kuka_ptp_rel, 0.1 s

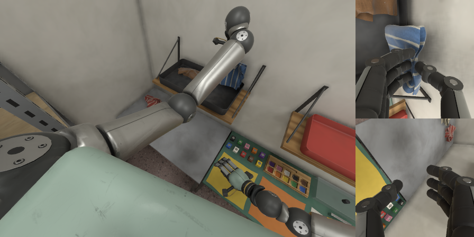R joints 56 64 -123 128 19 -25 43, 368 -109 248, 48 59 -65, 33 56 76, 40, tips 0 -30 145, 23 28 147, 0 28 147, -23 28 146. L joints 62 -17 -17 61 48 -93 141, 783 6 559, 51 -15 -85, 81 -25 53, 3, tips 0 9 143, 23 -9 145, 0 -12 146, -23 -9 145. Torso joints 941. Base. Head 23 54. Camera 123 25 917, 53 23 -81, 39 -92 0

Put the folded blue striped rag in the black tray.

R: GRIP(40.0)
L: PTP_REL {A1 -0.68, A2 0.16, A3 -0.37, A4 0.43, A5 0.31, A6 -0.07, A7 -0.16}
L: GRIP(0.0)
